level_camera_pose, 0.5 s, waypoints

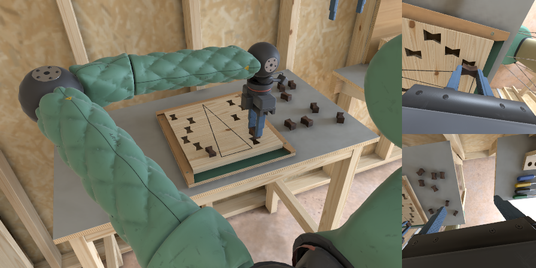R 463 362 1103, 0 100 0, 90 0 44, 110. L 122 566 755, -6 100 -7, 34 -5 -94, 33. Camera 641, -4 61 79, 100 6 0
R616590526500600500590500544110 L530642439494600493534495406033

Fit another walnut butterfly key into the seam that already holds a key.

R616591526 L531647439494600493534495406023
